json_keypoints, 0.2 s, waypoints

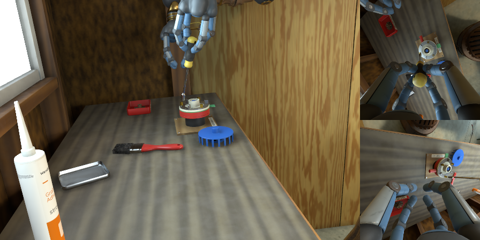R 632 -531 1145, 5 42 -90, 77 57 31, 30, tips 0 -25 179, 24 0 179, 0 25 179, -25 0 179. L 626 -277 1240, 20 -21 -96, -95 -27 -14, 26, tips 0 23 178, 22 0 177, 0 -23 178, -21 0 177. Base. Camera 863 868 1383, -14 -94 -32, -98 18 -9
{"right": {"points": [626.6, -582.2, 1253.7, 613.4, -545.4, 1137.5, 651.6, -517.2, 1152.8], "thumb": [0.0, -24.9, 178.8], "index": [24.5, 0.1, 178.8], "middle": [0.4, 24.6, 179.0], "ring": [-24.9, -0.1, 178.6]}, "left": {"points": [602.1, -252.3, 1354.6, 604.3, -283.2, 1236.4, 648.4, -270.9, 1243.0], "thumb": [0.0, 23.2, 177.6], "index": [21.8, 0.3, 177.1], "middle": [0.1, -22.7, 177.6], "ring": [-20.8, 0.1, 176.8]}, "base": [0.0, 0.0, 0.000]}

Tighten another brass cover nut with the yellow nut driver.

{"right": {"points": [625.9, -581.7, 1253.3, 613.2, -544.9, 1137.1, 650.9, -517.0, 1152.3], "thumb": [0.0, -24.3, 178.8], "index": [24.1, 0.1, 178.8], "middle": [0.4, 24.2, 179.0], "ring": [-24.5, -0.1, 178.5]}, "left": {"points": [601.5, -251.9, 1354.9, 610.1, -281.0, 1237.7, 640.7, -272.7, 1242.2], "thumb": [0.0, 3.3, 165.7], "index": [-4.7, -0.1, 161.0], "middle": [0.6, 5.4, 160.3], "ring": [5.2, 1.4, 160.3]}, "base": [-0.1, -0.1, 0.000]}
